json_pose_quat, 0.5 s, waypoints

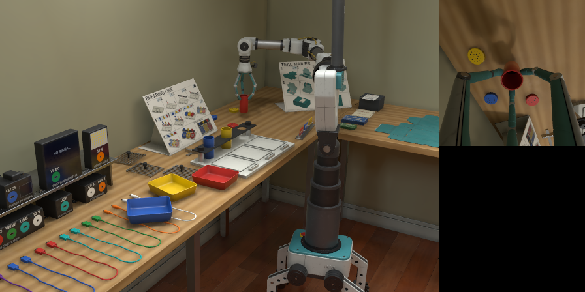R 524 -478 968, 0 0 -100, -44 90 0, 44, tips 0 -28 199, 24 15 199, -24 15 199. Base. Camera -192 2377 1794, 27 -90 -35, -96 -29 0
{"arm": {"position": [0.524, -0.478, 0.968], "rotation": [0.000, 0.225, -0.974, 0.001], "gripper": 0.044, "thumb": [0.000, -0.028, 0.199], "index": [0.024, 0.015, 0.199], "middle": [-0.024, 0.015, 0.199]}, "base": [0.000, 0.000, 0.000]}

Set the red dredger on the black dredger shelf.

{"arm": {"position": [0.524, -0.477, 0.970], "gripper": 0.028, "thumb": [0.000, -0.016, 0.196], "index": [0.006, 0.004, 0.194], "middle": [-0.008, 0.005, 0.194]}, "base": [-0.004, -0.003, -0.001]}
